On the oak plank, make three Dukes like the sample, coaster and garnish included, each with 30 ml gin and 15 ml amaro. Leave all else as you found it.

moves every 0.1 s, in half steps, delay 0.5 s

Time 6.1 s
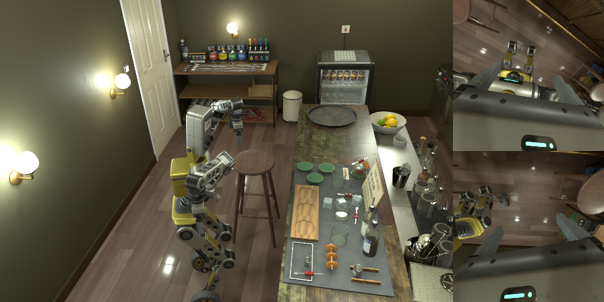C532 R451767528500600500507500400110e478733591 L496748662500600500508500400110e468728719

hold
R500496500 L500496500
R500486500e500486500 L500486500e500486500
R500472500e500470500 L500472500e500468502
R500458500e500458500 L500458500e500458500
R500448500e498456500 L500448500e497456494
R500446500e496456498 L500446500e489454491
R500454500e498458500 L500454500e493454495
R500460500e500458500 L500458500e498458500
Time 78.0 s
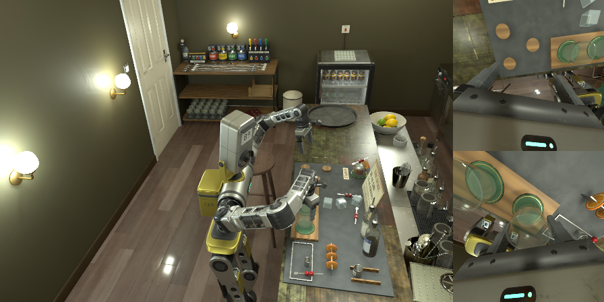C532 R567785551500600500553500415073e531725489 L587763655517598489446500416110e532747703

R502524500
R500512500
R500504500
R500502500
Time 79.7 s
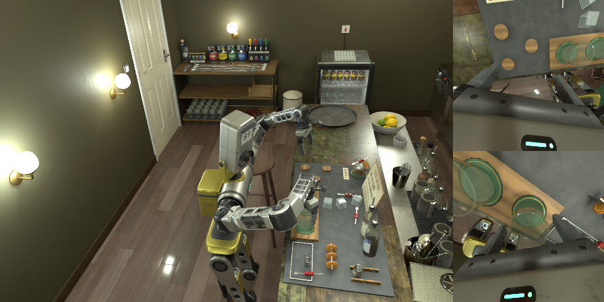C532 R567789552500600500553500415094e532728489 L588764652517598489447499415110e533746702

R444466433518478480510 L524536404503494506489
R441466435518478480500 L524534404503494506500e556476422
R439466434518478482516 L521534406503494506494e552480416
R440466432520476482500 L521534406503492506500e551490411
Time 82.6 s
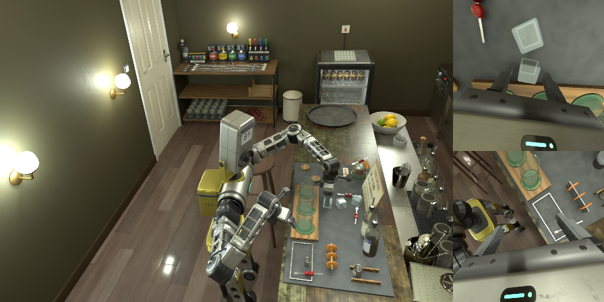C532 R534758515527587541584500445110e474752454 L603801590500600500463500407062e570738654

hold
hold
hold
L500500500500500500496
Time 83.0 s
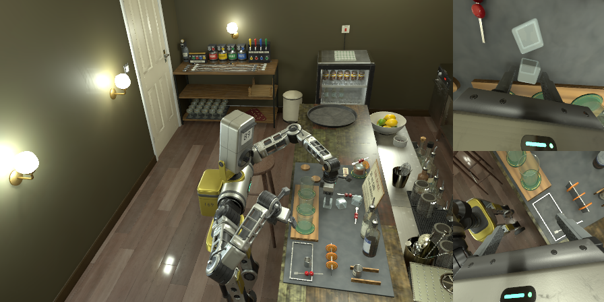C532 R534758515527587541584500445110e474752454 L603801590500600500464500407046e570738654

hold
L500500500500500500496
L500500500500500500496
L500500500500500500496
L500500500500500500496
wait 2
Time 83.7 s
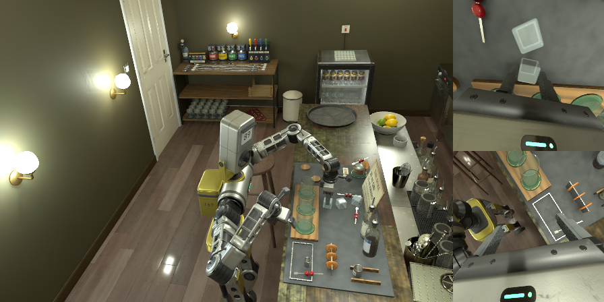C532 R534758515527587541584500445110e474752454 L603801590500600500464500407043e570738654

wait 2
L500472500
L500440500
L498410500
L492398497
L475398493500502500500e479452491
L451410486
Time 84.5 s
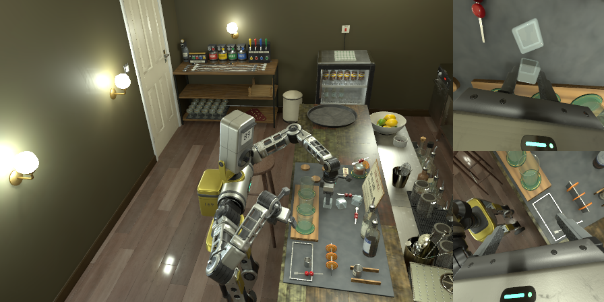C532 R534758515527587541584500445110e474752454 L603801590500600500464500407039e570738654

L422440479
L404472475502502500500
L406492477
L418500480500502500500e486478500
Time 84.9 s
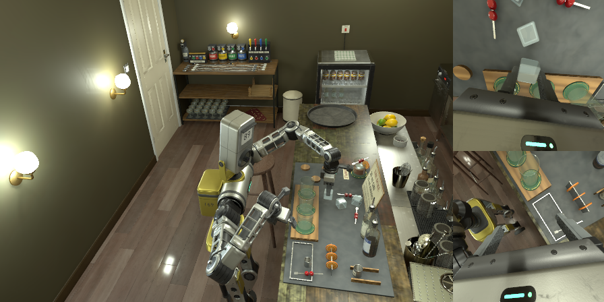C532 R534758515527587541584500445110e474752454 L602784590500600500464500407039e568732653

L443502485
L467502492
L485500494
L494500497
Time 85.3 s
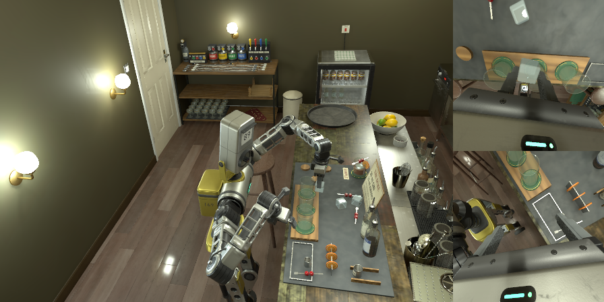C532 R534758515527587541584500445110e474752454 L587771586500600500462500407039e563723653

hold
hold
hold
L500516500
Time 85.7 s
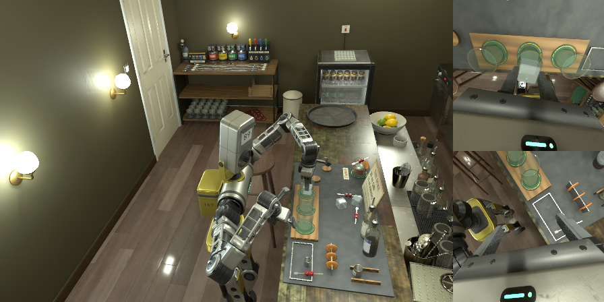C532 R534758515527587541584500445110e474752454 L574771582501600500461501408039e561720653

L498532500
L500540500
L500538500
L500538500
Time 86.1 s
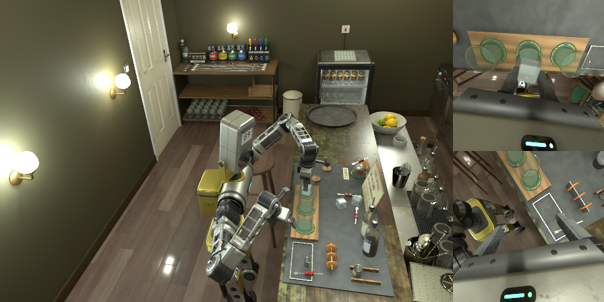C532 R534758515527587541584500445110e474752454 L573771582500600500461500408039e561720653

L500536500
L500538500
L500536500e506508501
L500528500e504506500
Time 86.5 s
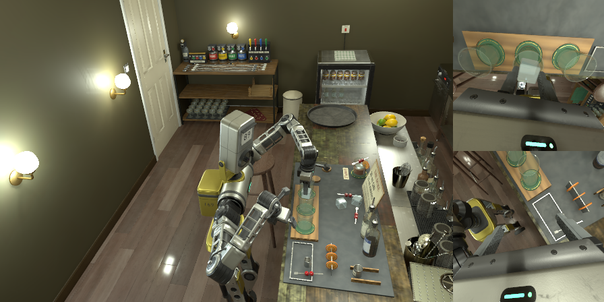C532 R534758515527587541584500445110e474752454 L573778582500600500461501408039e563722653

L500520500e502506500
L500512500e502504500
hold
L500500500
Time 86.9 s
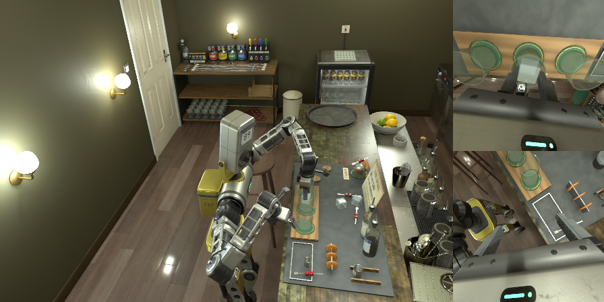C532 R534758515527587541584500445110e474752454 L573786582500600500461500408039e565725653

L500502500500500500510
hold
hold
L500500500500500500497
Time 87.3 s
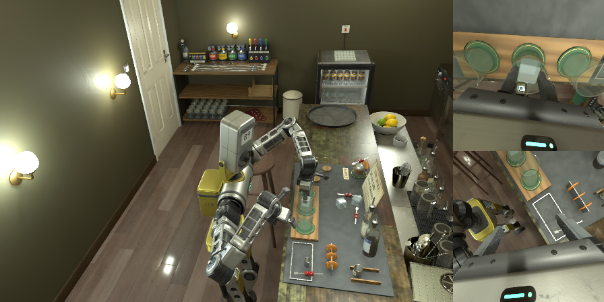C532 R534758515527587541584500445110e474752454 L573790582500600500461500408039e565727653

hold
hold
hold
hold
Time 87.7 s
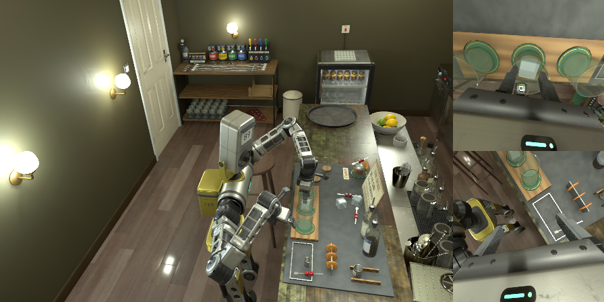C532 R534758515527587541584500445110e474752454 L573790582500600500461500408044e565727653

L500480500
L500462500500500500497
L500452500
L504452500500498502500
L526454501500490502500
L552466504500480500508e495490493
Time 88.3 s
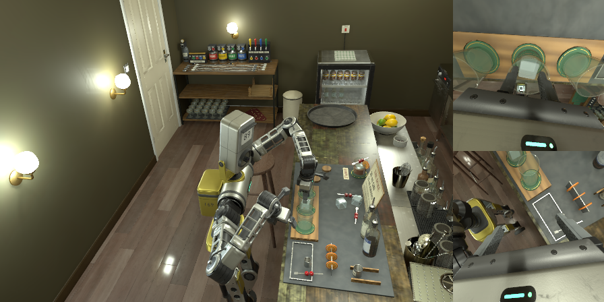C532 R534758515527587541584500445110e474752454 L573790582500600500461500408041e565727653

L575492509500472500500e501500490
L589516511500468500515
L593530511500464500500
L594532509500464498508
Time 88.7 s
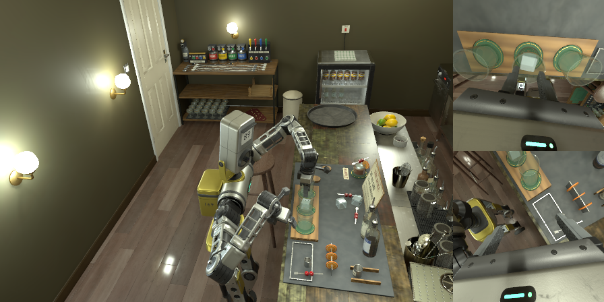C532 R534758515527587541584500445110e474752454 L574779582500600500463500407038e564724653

L594530509500464498500
L592528509500466500500e518522466
L581526510500470500500
L566520508500476498500
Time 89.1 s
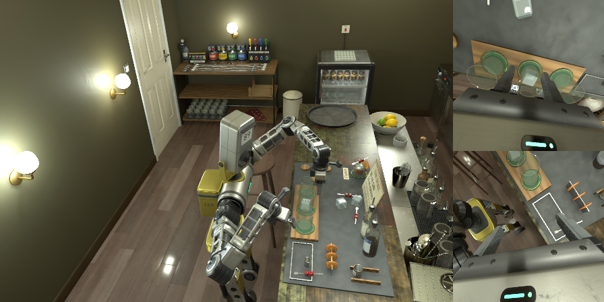C532 R534758515527587541584500445110e474752454 L591779584499600500483500401054e564724652

L544514505500484498500
L524508501500490498500
L512504499
L506502501500498500500
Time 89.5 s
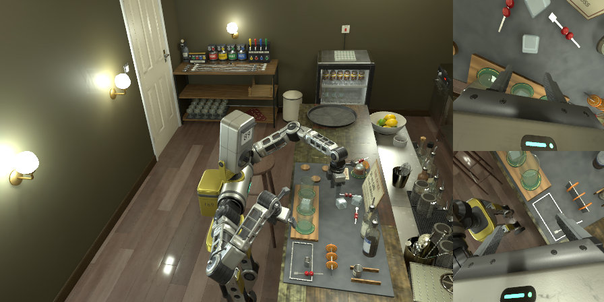C532 R534758515527587541584500445110e474752454 L610785586499600500509500400062e568730646

hold
L500500500
hold
hold
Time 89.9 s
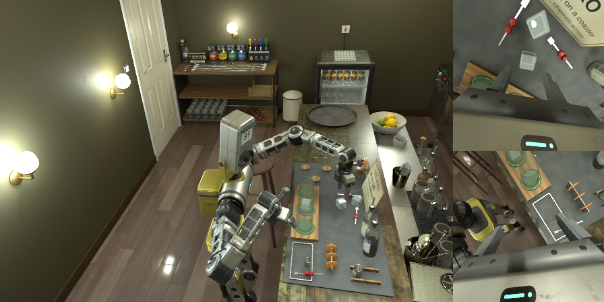C532 R534758515527587541584500445110e474752454 L619788587500600500520500402062e571734641

L498522502500500498497
L496546503
L498556504
L500550502e506516503
L500538500
L500522498
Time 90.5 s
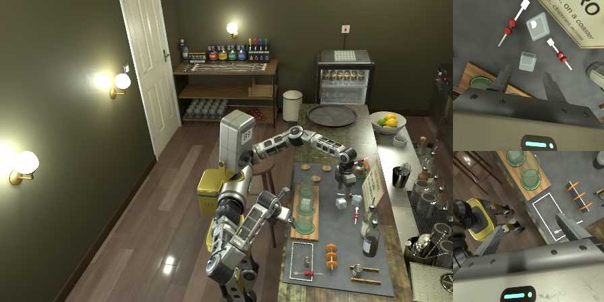C532 R534758515527587541584500445110e474752454 L619788587499600500521500402062e571734640

L500510500
L500506500
hold
hold
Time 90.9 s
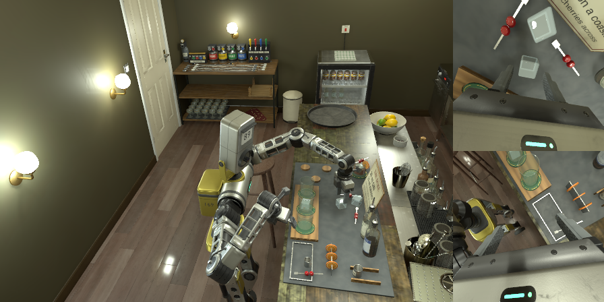C532 R534758515527587541584500445110e474752454 L619798588500600500521500402059e572738643

L500500500500500500488
hold
hold
hold
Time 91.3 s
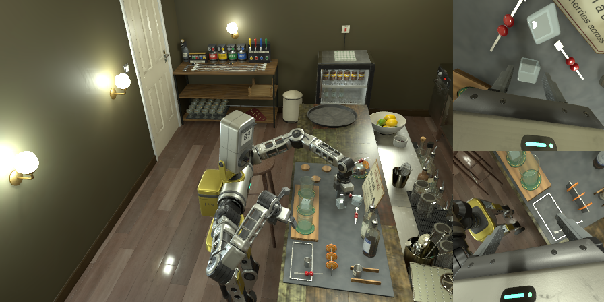C532 R534758515527587541584500445110e474752454 L619801588500600500521500402059e572739643

hold
hold
L500500500500498500496
hold
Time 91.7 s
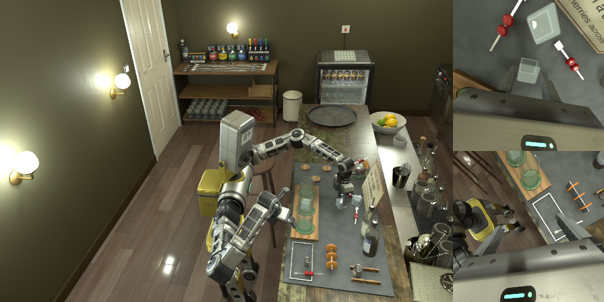C532 R534758515527587541584500445110e474752454 L619801587500600500521500402047e572739643

L500500500500500500496
hold
L500500500500500500496
hold
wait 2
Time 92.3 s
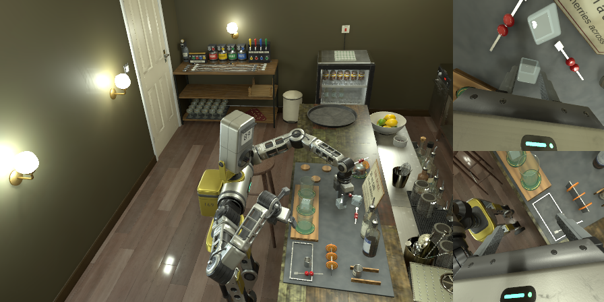C532 R534758515527587541584500445110e474752454 L619801588500600500522500402040e572739643

L496472498
L487444490
L461432473
L435438456e483456490
L422444446e482454484
L416450442e480458482
L414452441
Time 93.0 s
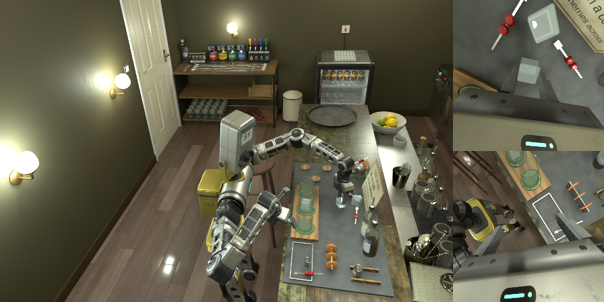C532 R535758515527587541584500445110e474752454 L618798587500600500521500402039e572738643

L416452442
L416452444
L416452444
L416452442e473464458
